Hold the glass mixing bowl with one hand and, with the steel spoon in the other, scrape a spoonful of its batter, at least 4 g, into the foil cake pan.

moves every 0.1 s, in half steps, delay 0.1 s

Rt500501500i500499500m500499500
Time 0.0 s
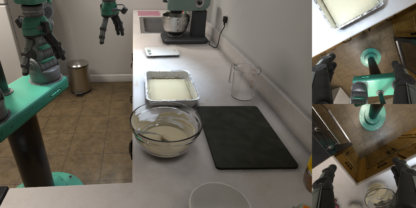C531 R413579446500600500541500591126t500425646i512573647m488573647e353503466 L453583536500600500459500409126t500575645i512426647m488426647e397507564

Rt500498498i500496500m500496500
Rt500511504i500492502m500492502
Rt500525507i500491502m500491502
Rt500525507i500490502m500490502
Rt500525505i500492501m500492501
Rt500525502i500493500m500493500
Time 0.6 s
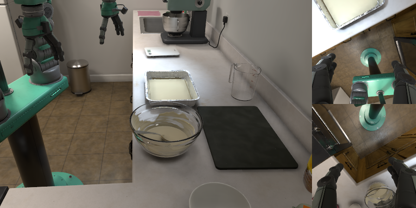C531 R413579446500600500541500591102t500445651i512564649m488564649e353503466 L453583536500600500459500409126t500575645i512426647m488426647e397507564

Rt500525501i500494500m500494500
Rt500526498i500494500m500494500
Rt500525495i500494499m500494499
Rt500520494i500494499m500494499
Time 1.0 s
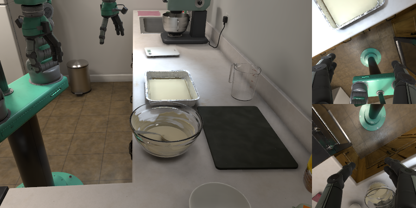C531 R413579446500600500541500591065t500474653i512556649m488556649e353503466 L453583536500600500459500409126t500575645i512426647m488426647e397507564

Rt500515493i500494499m500494499
Rt500513492i500494499m500494499
Rt500511491i500495498m500495498 Lt500499500i500501500m500501500
R511500496498510498500t500510491i500496499m500496499 L507500493498506500500t500494500i500506500m500506500
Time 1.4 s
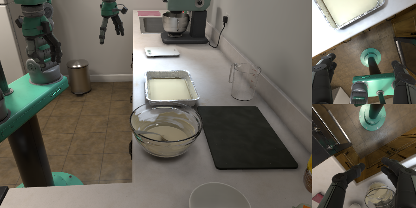C531 R413579446500600500541500591035t500496645i512548648m488548648e353503466 L453583536500600500459500409126t500575645i512426647m488426647e397507564

R528498491499526494500 L518502481496516499500t500488500i500512500m500512500
R546498485498544491500 L531504468494526499500t500488500i500512500m500512500
R559498479497558487500 L543504458490536498500t500490500i500511500m500511500
R568500477497564485500 L549504451488544498500t500493500i500511500m500511500
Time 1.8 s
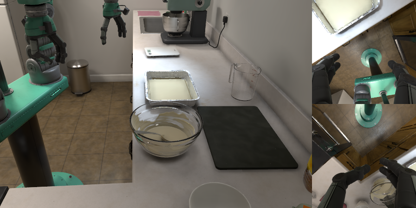C531 R418579444503600499557499582021t500506637i512544647m488544647e357504466 L457583532500600497449498414110t500564646i512437647m488437647e401509563

R570500477500568482500 L552506447488546498500t500495500i500511500m500511500
R568502479502568482500 L554508444487548495500t500495500i500511500m500511500
R568500479502568480500 L552510445487548493500t500494500i500511500m500511500
R568500479502568478500 L552510445486548491500t500493500i500511500m500511500
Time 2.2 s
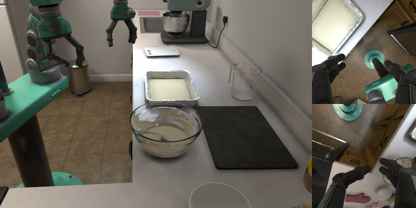C531 R433579439513599494588491546021t500506637i512544647m488544647e366505468 L468584521500599489424493436090t500557646i512450647m488450647e413514559

R563502480505568476500 L550510447486548491500t500492500i500512500m500512500
R561504482509568477500 L549512449486548489500t500491500i500512500m500512500
R561506482511566476500 L549514451486548489500t500491500i500512500m500512500
R558510483511566476500 L544514452486548487500t500491500i500511500m500511500
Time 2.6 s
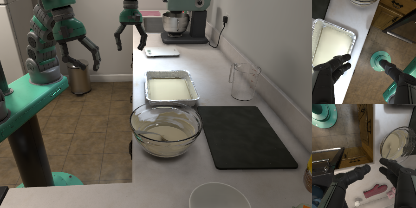C531 R447579435523597489597476498021t500506637i512544647m488544647e373508469 L479586509500598480406493467067t500548646i512463647m488463647e424521554

R558510483513566476500 L544514452487548485500t500491500i500506500m500506500
R556510485515566475500 L542518453487548485500t500489500i500504500m500504500
R554510486516564473500 L542516455487546485500t500488500
R553510488518562473500 L541518457487546483500t500497499i500504499m500504499
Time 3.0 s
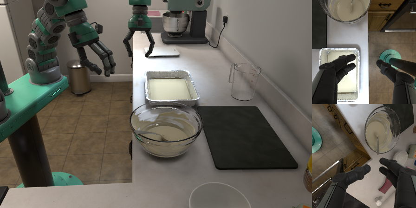C531 R460581431533593484579464451021t500506637i512544647m488544647e380512469 L488589499500596471400501503047t500537646i512473647m488473647e433529549

R551512488520562471500 L537520457486546481500t500489496i500510497m500510497
R551512488520562471500 L535518456486546481500t500497499i500501499m500501499
R549514488522562470500 L535520458487546481500t500490498i500504499m500504499
R549516490524560470500 L535522460488544479500t500501502i500495502m500495502
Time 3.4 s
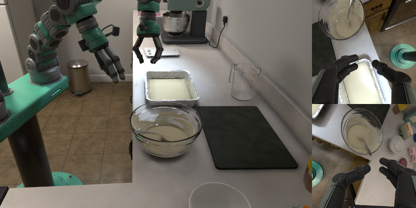C531 R471583428542588480541462417021t500506637i512544647m488544647e385516471 L496593489500592462408515536030t500526644i512479645m488479645e441537545

R545518491525558468500 L534520462486544477500i500496501m500496501
R544518493527558469500 L532524464486544477500i500496501m500496501
R544518495529556467500 L530524465486542477500
R544518495529554467500 L530524465487542475500
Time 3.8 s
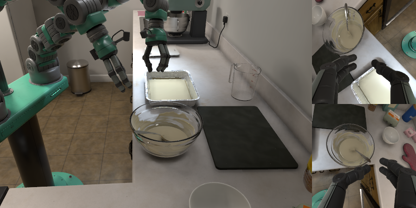C531 R481587426551582475494475403021t500506637i512544647m488544647e390521473 L503598481500589453428532561034t500526646i512475646m488475646e448547542

R542522494531554468500 L527526467485542474500
R540522494533554466500 L525526468485542473500
R537524497534552464500 L523528468487542473500
R537524497536550464500 L523530468488540471500
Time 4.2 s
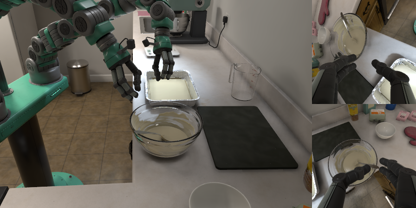C531 R491591425559575471453503412021t500506637i512544647m488544647e395526475 L509603474500583445457550575035t500527646i512474646m488474646e454556540

R535528499538548465500 L522534472488538471500
R535526499538546463500 L518528473488536471500e509532494
R533524500538546463500 L515528475488534471500e509532494
R526522501533540468500 L514524480489530475500
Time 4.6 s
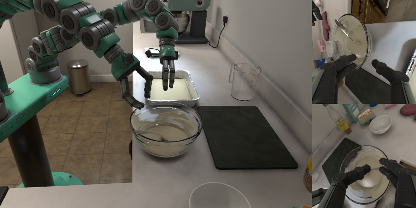C531 R499596424567567468431540439021t500506637i512544647m488544647e399532477 L514609467500578438492562578035t500527646i512474646m488474646e458564538

R520520500528532473500 L511520486492522480500
R512514500520520484500 L506514489495514487500
R506504499508508491500
R502500500
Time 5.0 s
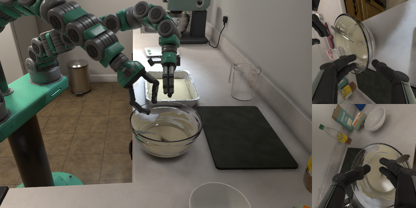C531 R503600424571561465430563467021t500506637i512544647m488544647e402537479 L516613463500574433515567573035t500527646i512474646m488474646e459569538

hold
Lt500499500
L500510498t500494500i500505500m500505500
L501526496
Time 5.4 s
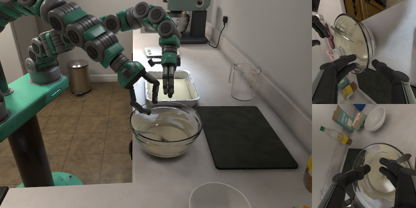C531 R504600424572560465431564467021t500506637i512544647m488544647e402537479 L516613463500574433515567573035t500527646i512474646m488474646e459569538

L502538492i500505500m500505500
L500542488t500496498i500503499m500503499
L499538485t500499500i500501500m500501500
L498532487t500501500
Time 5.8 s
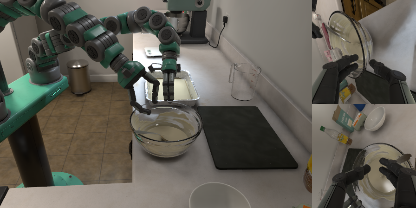C531 R504600424572560465431564467021t500506637i512544647m488544647e402537479 L516620462500574433515567573024t500521645i512479646m488479646e459571537

L500522492
L499510496t500501500
hold
hold
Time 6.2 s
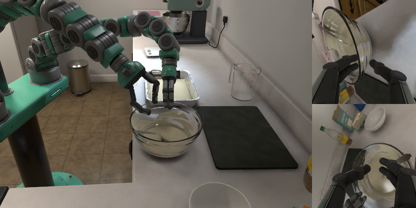C531 R504600424572560465431564467021t500506637i512544647m488544647e402537479 L516625460500574433515567573024t500521645i512480646m488480646e459573535

hold
Lt500495500i500505500m500505500
hold
Li500505500m500505500
Lt500495500i500505500m500505500
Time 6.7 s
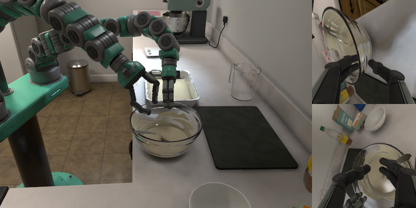C531 R504600424572560465431564467021t500506637i512544647m488544647e402537479 L516625460500574433515567573017t500517645i512483646m488483646e459573535

Li500505500m500505500
Lt500496500i500505500m500505500
Lt500495500i500505500m500505500
Li500505500m500505500
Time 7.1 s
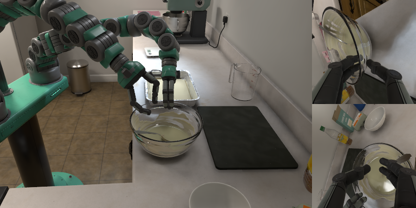C531 R504600424572560465431564467021t500506637i512544647m488544647e402537479 L516625460500574433515567573006t500513646i512489647m488489647e459573535

R501500504 L500500502t500501500i500505500m500501500
R502502509 L499500506502500498500t500494497i500505498m500505498
R503502515 L501502515t500484492i500512494m500513494
R502502521 L503502523500500500500t500476487i500519490m500520490
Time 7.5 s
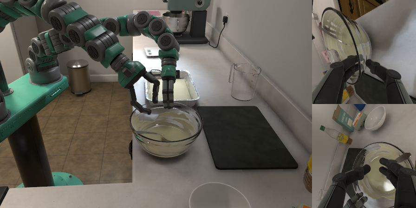C531 R504601425572560465430564467021t500506637i512544647m488544647e402538480 L515625460500574433516566574004t500511645i512490648m488489647e459572535

R502504529 L506500532i500522488m500522489
R503506533 L507498538t500480489i500524488m500523489
R505506538 L506496542m500523488
R506506542 L505494548500498500500
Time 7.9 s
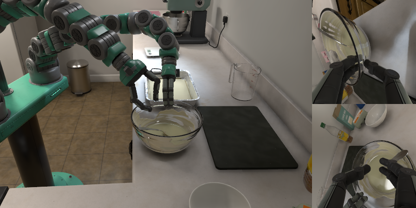C531 R505602431572560465431564467021t500506637i512544647m488544647e402539484 L516626466500574433515566573000t500507644i512490647m488489647e459570539

R505508546 L498494551500492500500
R503510546 L492496551500484498500
R500508543 L479496551500478500500
R498508542 L472496549500474500500
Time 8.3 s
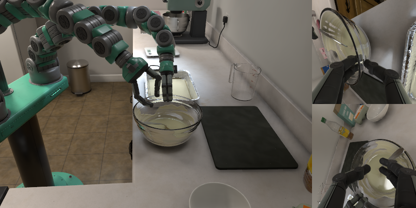C531 R505603441572560465431564467021t500506637i512544647m488544647e402541492 L515625475506574433510566574000t500507643i512490647m488489647e456563547

R494510542 L462496545500470500500e442444556
R492510539 L453496540500466500500e436450554
R491508535 L445494528500464500500e432450545
R488508530 L443494519500462500500i500525486
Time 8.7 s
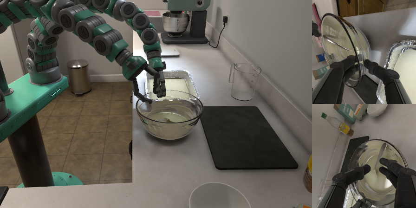C531 R504605449572560465431564467021t500506637i512544647m488544647e401543500 L507625483521574436493567574000t500507644i512489648m488490647e445552558

R487510522 L443496511500460500500
R488510518500498502500 L444498505502460500500
R490508510 L448498496502462500500t500482490i500527485m500520490
R493504505 L456498487500466500500
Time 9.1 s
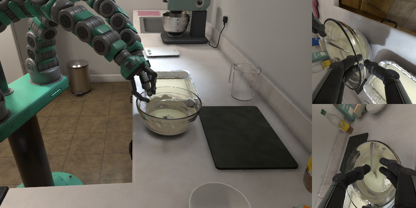C531 R502607454572561466430564467021t500506637i512544647m488544647e399543505 L496625484538574445471566569000t500507643i512488648m488491646e430541558

R496504501 L465496483500470500500
L471498482500474500500
R498502500 L480500486500482500500
L487500491498490500500i500528484
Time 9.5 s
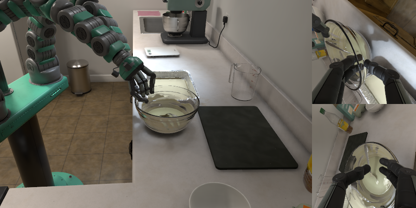C531 R501608454572561466430563466021t500506637i512544647m488544647e398543505 L490625482549574455457566562000t500507644i512488648m488492646e415536544

L493500494498496500500
hold
hold
hold
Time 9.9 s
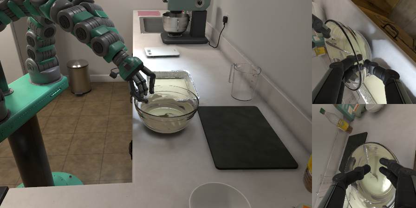C531 R501608454572561466430563466021t500506637i512544647m488544647e398543505 L489625481551574456455566559000t500507643i512488648m488491646e411536540

R512508502502492500500
R524516505504482501500
R530522504506476501500
R532526504506476501500 Lt500482491i500529483
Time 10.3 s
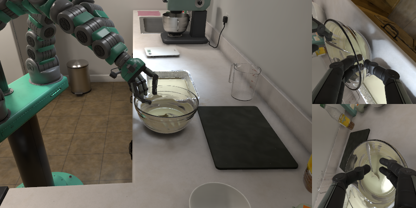C531 R504610455574561473433564462021t500506637i512544647m488544647e400540499 L489625481551574456455566560000t500507643i512488648m488491646e411536540

R534528505506474499500
R538532504506472499500
R533544497506476501500
R529548489504484501500
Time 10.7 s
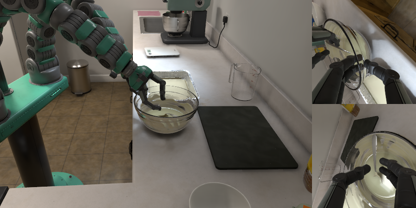C531 R512616456577563490441565453021t500506637i512544647m488544647e405538478 L489625481551574456455566560000t500507644i512488648m488491646e411536540

R523546488
R521538488
R518524491
R515516495
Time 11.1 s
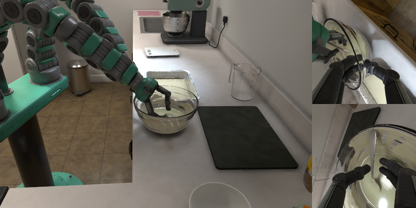C531 R517626454577563495443566451021t500506637i512544647m488544647e411545466 L489625481551574456455566560000t500507644i512488648m488491646e411536540

R509508498
Lt500483491i500529482
R500502500
hold
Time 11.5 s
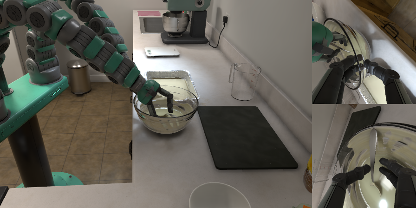C531 R518627453577563495443566451021t500506637i512544647m488544647e413547465 L489625481551574456455566560000t500507644i512488648m488491646e411536540

hold
hold
R495500497500502500500
R489500492498504500500
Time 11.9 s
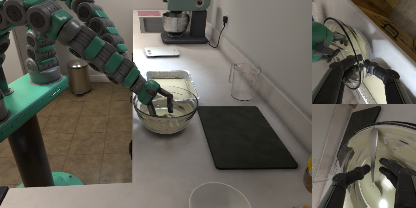C531 R518627453577563495443566451021t500506637i512544647m488544647e413547465 L489625481551574456455566560000t500507644i512488648m488491646e411536540

R491500494498504500500
R498500498500502500500
hold
R500500500 Lt500484492i500530482m500519491
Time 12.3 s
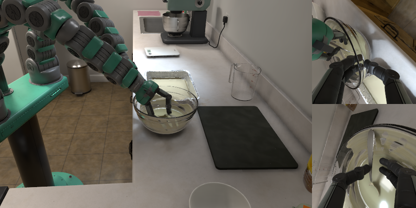C531 R517627452578563493442566452021t500506637i512544647m488544647e412546466 L489625481551574456455566560000t500507644i512488648m488491646e411536540

Ri500490500m500490500
Ri500487501m500487501
Ri500487501m500487501
Ri500487501m500487501
